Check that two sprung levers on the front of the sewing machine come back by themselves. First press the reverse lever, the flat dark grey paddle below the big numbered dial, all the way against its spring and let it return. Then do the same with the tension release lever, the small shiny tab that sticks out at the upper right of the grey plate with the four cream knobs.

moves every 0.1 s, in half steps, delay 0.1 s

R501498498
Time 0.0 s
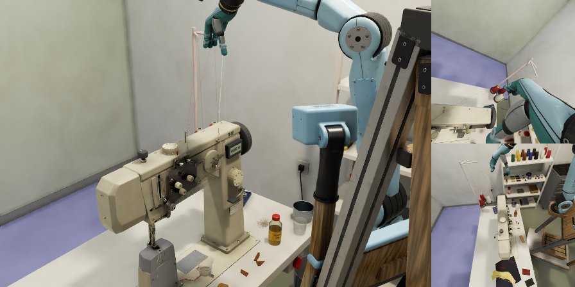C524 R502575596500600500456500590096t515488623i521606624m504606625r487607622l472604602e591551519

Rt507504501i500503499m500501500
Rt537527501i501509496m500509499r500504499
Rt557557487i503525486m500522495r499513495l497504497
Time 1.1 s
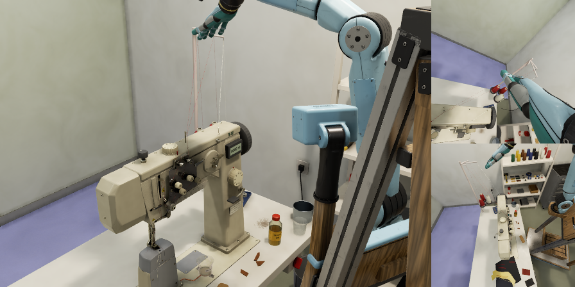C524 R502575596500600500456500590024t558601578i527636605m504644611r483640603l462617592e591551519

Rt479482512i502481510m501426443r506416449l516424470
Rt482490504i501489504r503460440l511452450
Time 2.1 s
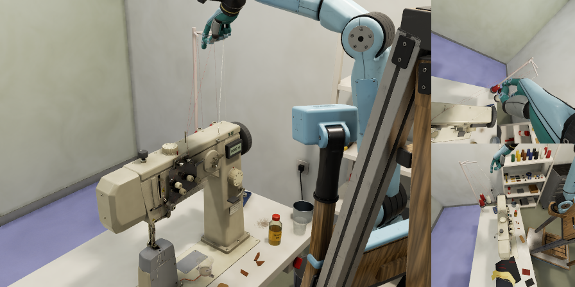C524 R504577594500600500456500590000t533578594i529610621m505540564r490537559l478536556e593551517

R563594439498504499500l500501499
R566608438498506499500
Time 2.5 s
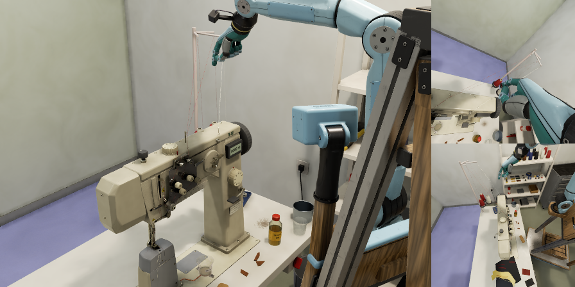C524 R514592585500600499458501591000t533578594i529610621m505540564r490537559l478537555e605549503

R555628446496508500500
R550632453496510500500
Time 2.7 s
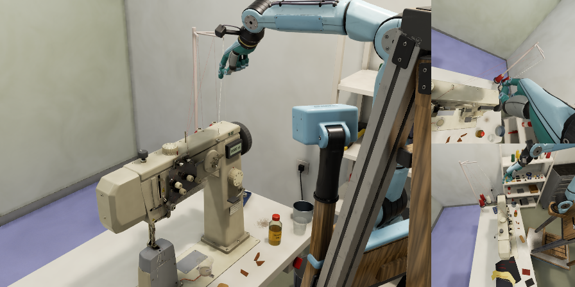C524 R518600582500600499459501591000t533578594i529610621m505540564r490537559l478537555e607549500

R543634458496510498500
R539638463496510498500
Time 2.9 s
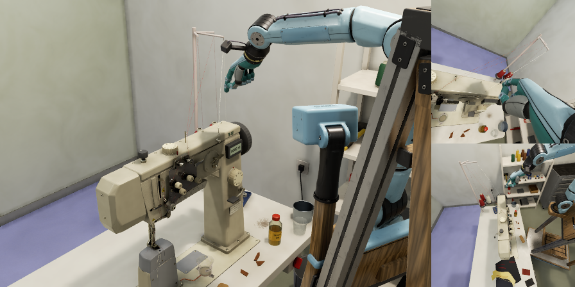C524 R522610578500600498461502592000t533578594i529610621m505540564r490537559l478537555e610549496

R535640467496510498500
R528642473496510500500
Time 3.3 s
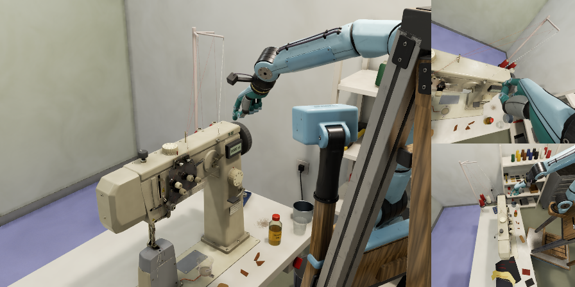C524 R527632573500600496466504594000t533578594i529610621m505540564r490537559l478537555e611549494

R514648489497506501500
R509648495498506499500
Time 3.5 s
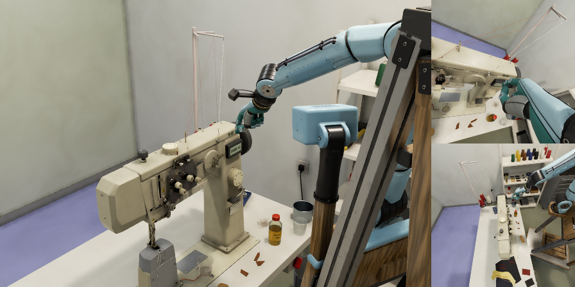C524 R529643572500600495469505595000t533578594i529610621m505540564r490537559l478537555e609549496

R504648500
R498646504
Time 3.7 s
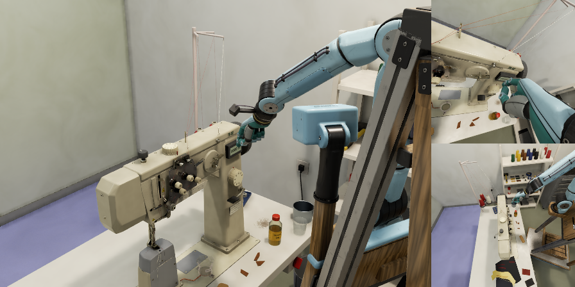C524 R530655571500600494470505595000t533578594i529610621m505540564r490537559l478537555e605549501

R493646506499502502500
R490644508
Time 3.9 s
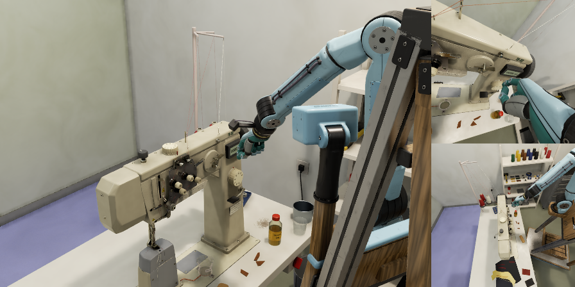C524 R530666572500600494472506596000t533578594i529610621m505540564r490537559l478537555e599549509

R484638510499500502500
R483624512
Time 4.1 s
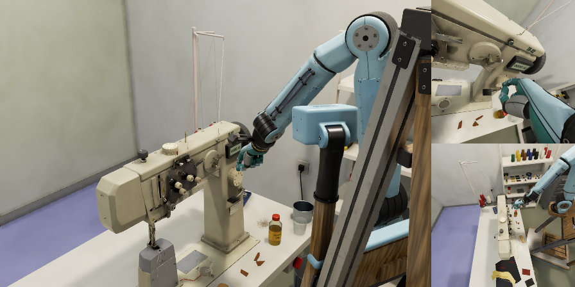C524 R529680573500600494472506596000t533578594i529610621m505540564r490537559l478537555e589553525

R483608512
R488590508
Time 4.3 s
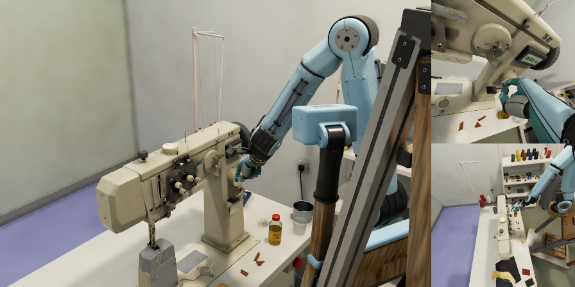C524 R528688574500600493472506596000t533578594i529610621m505540564r490537559l478537555e586555530

R491574505
R496560500
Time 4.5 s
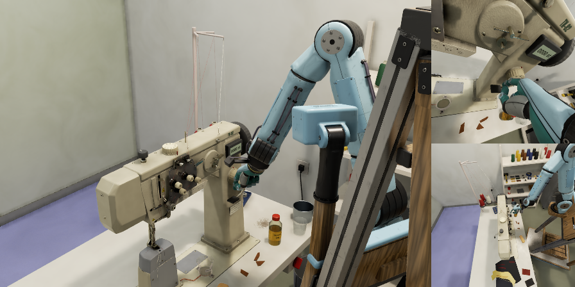C524 R527697575500600493472506596000t533578594i529610621m505540564r490537559l478537555e578560541

R498552499
R503546499
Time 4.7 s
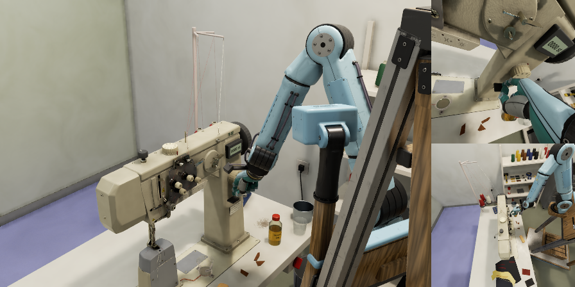C524 R526702575500600494472506596000t533578594i529610621m505540564r490537559l478537555e575563545

R506544501
R510544502
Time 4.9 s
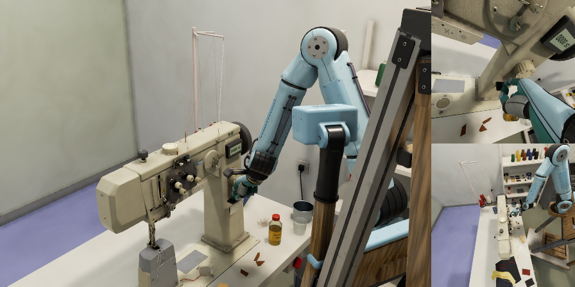C524 R526705575499600494472505596000t533578594i529610621m505540564r490537559l478537555e574564547

R512546503i500499501
R512544503i499499501
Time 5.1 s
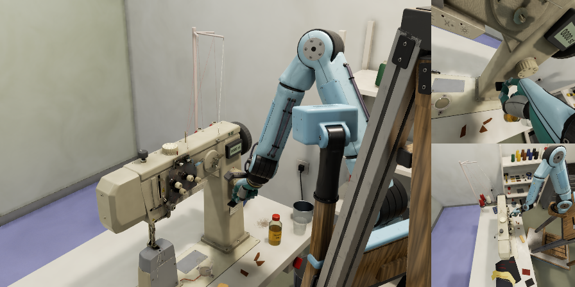C524 R527708575499600495471504596000t533578594i530610621m505540564r490537559l478537555e572568552

R514544504
R513540506i498499501
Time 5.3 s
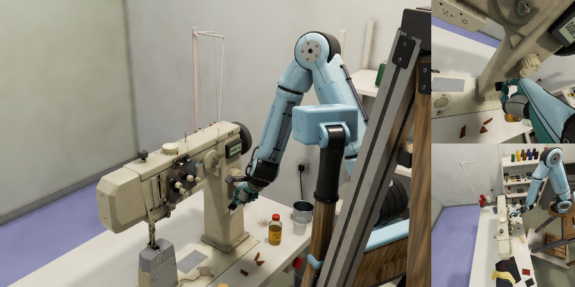C524 R527711575498600496471503596000t533578594i530611621m505540564r490537559l478537555e571570555

R513536506
R511530505i497498501
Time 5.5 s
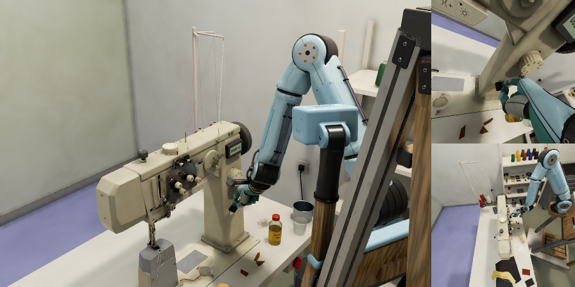C524 R528713575498600497471503596000t533578594i531611621m505540564r490537559l478537555e571571556

Ri496498501
hold
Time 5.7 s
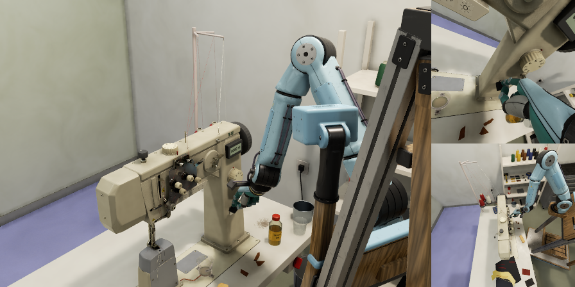C524 R528714575497600497470502595000t533578594i534614620m505540564r490537559l478537555e570572558

Ri491494503
R509516504i490493503
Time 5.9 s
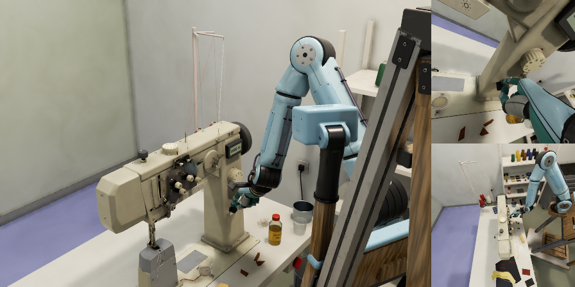C524 R528714576497600498470501595000t533578594i536616618m505540564r490537559l478537555e570573559

Ri489492504
Ri488491504
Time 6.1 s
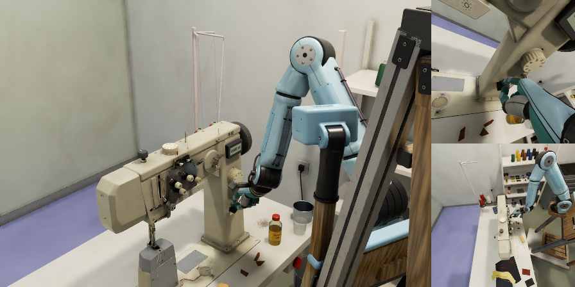C524 R528714576496600498469501595000t533578594i535616618m505540564r490537559l478537555e570573559

R508508502i488491504
R504494500i487490504
R501478498i487489505e506472459
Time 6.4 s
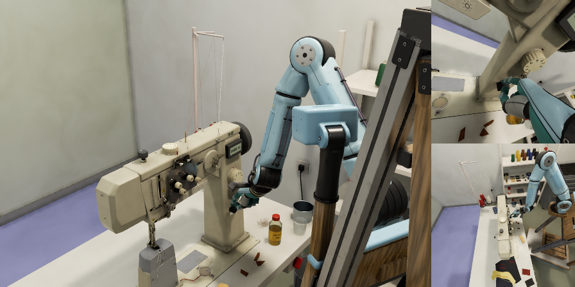C524 R527714576497600498469501595000t533578594i534616618m505540564r490537559l478537555e570572559

R498462495i488488505e511460443
R500450496i488487505
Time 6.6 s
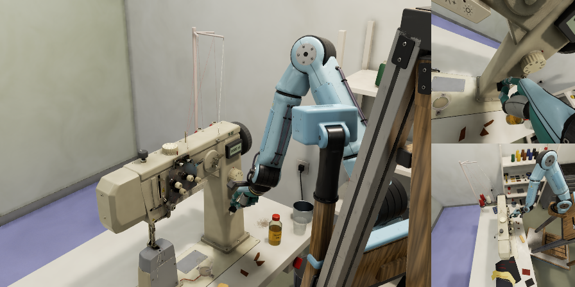C524 R526712575497600497469502595000t533578594i533615619m505540564r490537559l478537555e571570555

R500442496i488486505
R501430494i490486504
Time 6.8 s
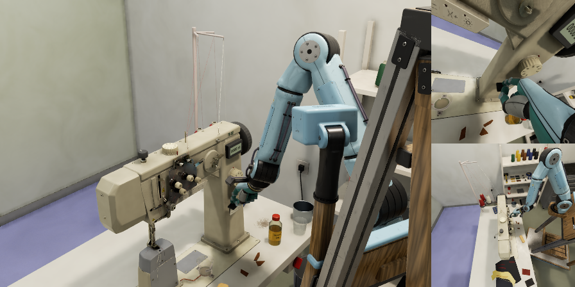C524 R526708575498600497470503595000t533578594i528612620m505540564r490537559l478537555e573566549

R500418487i493487503
R495402473493502497500i496490502
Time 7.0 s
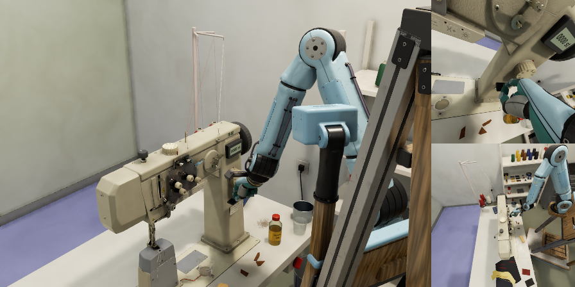C524 R526703575499600496471504596000t533578594i521604623m505540564r490537559l478537555e576562543

R488384459495498498500i504505499
R479374449495494498500i509509498
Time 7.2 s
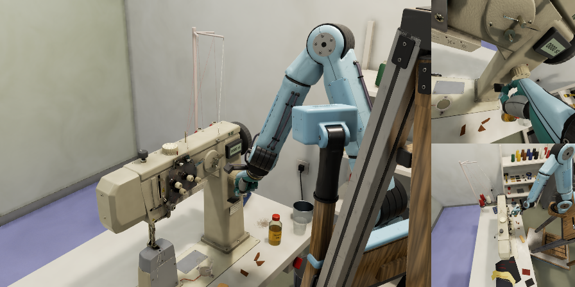C524 R526695573500600494471506596000t533578594i519599624m505540564r490537559l478537555e581557534

R475368445493488497500i509509498
R468368446491484496500
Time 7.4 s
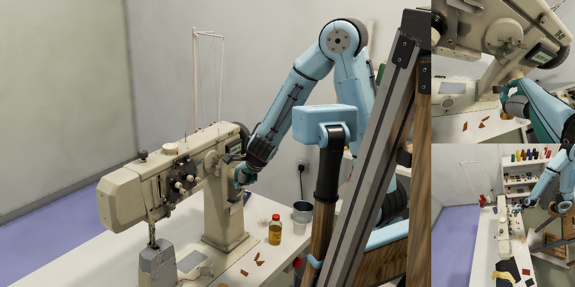C524 R525688570500600493470507595000t533578594i524605623m505540564r490537559l478537555e584555529

R462370448489482495500i502502499
R454372451487482494500
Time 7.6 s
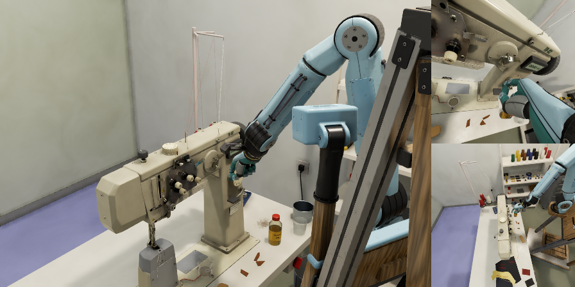C524 R523678566501600492467508594000t533578594i528609622m505540564r490537559l478537555e591551520

R449376453486482496500
R444388459488484497500
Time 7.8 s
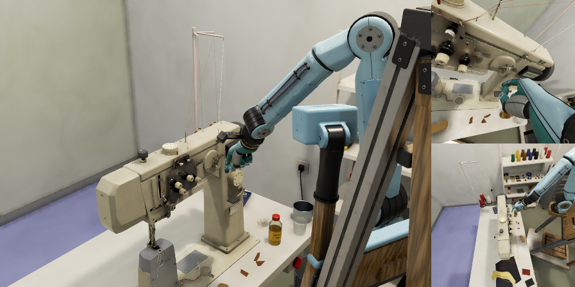C524 R519665561504599488462512592000t533578594i529609621m505540564r490537559l478537555e597549510

R442404469490488498500
R444424479495492498500
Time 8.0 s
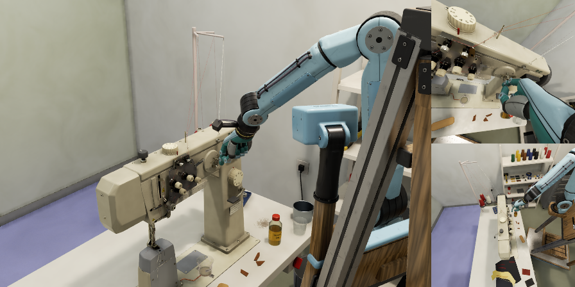C524 R514656558505599486459515590000t533578594i529610621m505540564r490537559l478537555e599549508

R446442488
R453462496498498499500
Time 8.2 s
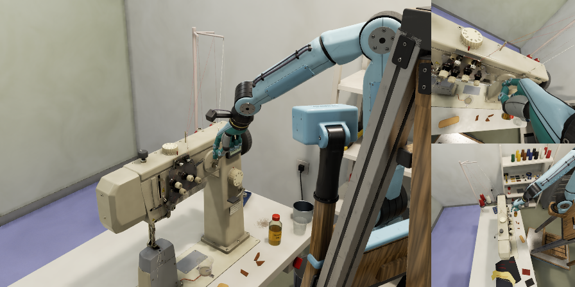C524 R511652557506599484457517589000t533578594i529610621m505540564r490537559l478537555e599549508

R460478501
R470494504
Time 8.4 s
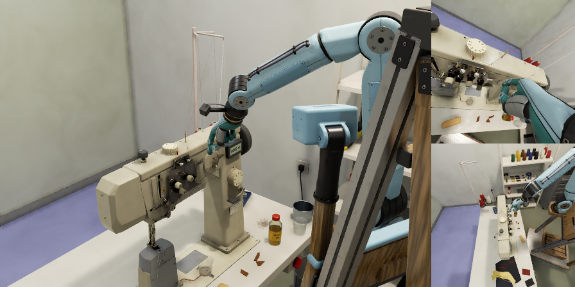C524 R506648556506598484456517588000t533578594i529610621m505540564r490537559l478537555e597550510

R480504504
R488508503
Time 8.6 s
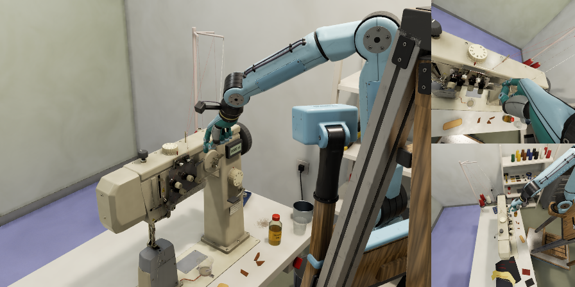C524 R504647557506598484456518588000t533578594i529610621m505540564r490537559l478537555e595550512

hold
hold
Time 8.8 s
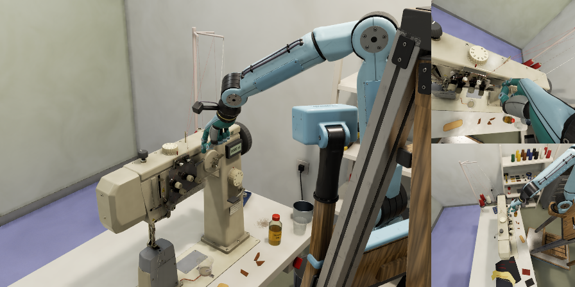C524 R503648557507598484456518588000t533578594i529610621m505540564r490537559l478537555e595550512

hold
hold
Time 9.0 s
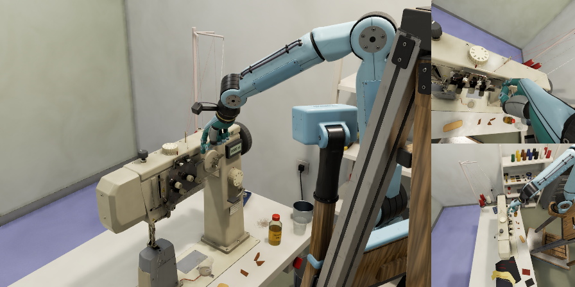C524 R502648557506598484456517588000t533578594i529610621m505540564r490537559l478537555e594550513

hold
hold
R503498499
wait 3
R498508495
R498518490500498500500
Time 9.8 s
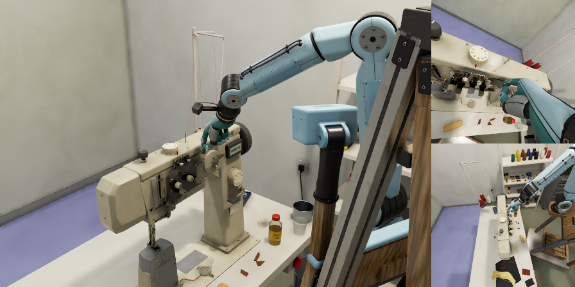C524 R503648557506598484456517588000t533578594i529610621m505540564r490537559l478537555e594550513

R498530490
R499534493
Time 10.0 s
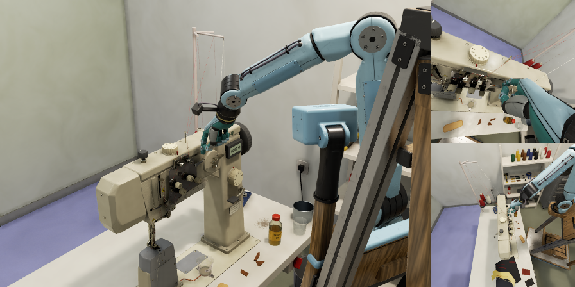C524 R502650557506598484456518588000t533578594i529610621m505540564r490537559l478537555e594550513

R502536496
R503536497
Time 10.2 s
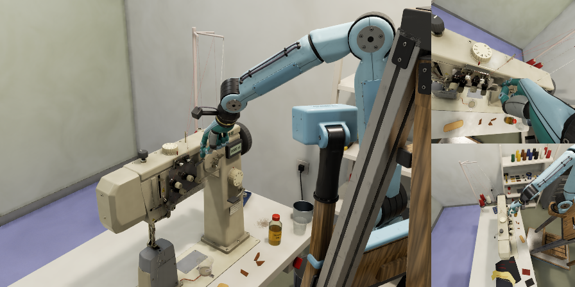C524 R502653556507598484456518588000t533578594i529610621m505540564r490537559l478537555e593550515

R505536498
R503536497
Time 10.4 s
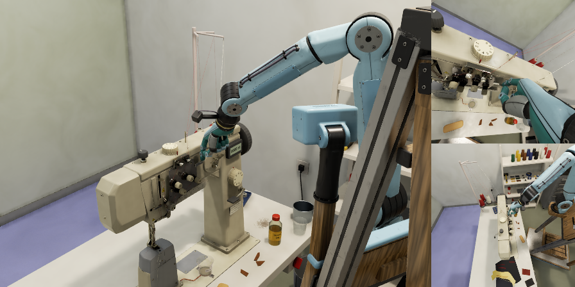C524 R502654556506599484456517588000t533578594i528610621m505540564r490537559l478537555e592550515

R503536497
R504536495
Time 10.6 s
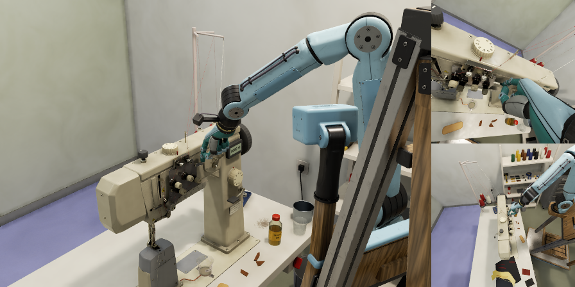C524 R502656556505599485455515588000t533578594i529613620m505540564r490537559l478537555e592551515

hold
R503526497i501497502
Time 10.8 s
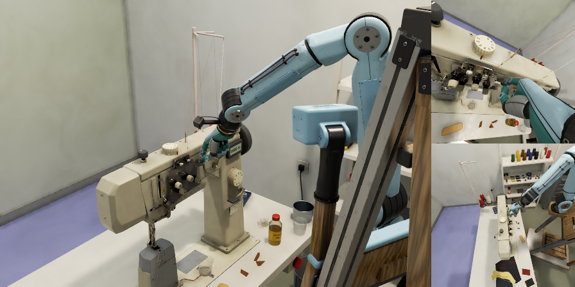C524 R502657556504599486455514588000t533578594i528613619m505540564r490537559l478537555e592551515

hold
Ri501496502
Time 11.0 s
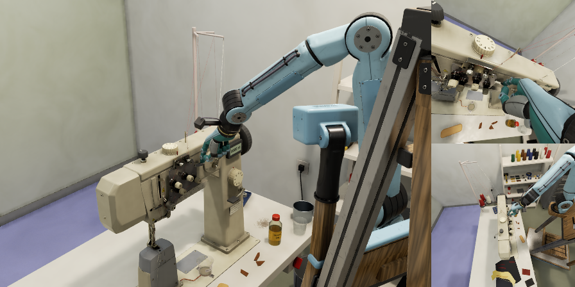C524 R503658556503599487455513588000t533578594i528614619m505540564r490537559l478537555e592551515

Ri501494503
Ri501493503
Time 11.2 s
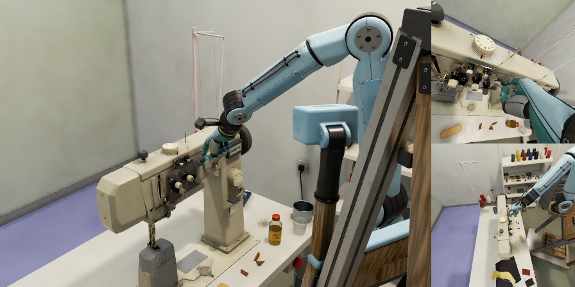C524 R503658556503599488455512589000t533578594i529614619m505540564r490537559l478537555e592551515

Ri501493503
R501512498i500491504
R501502498
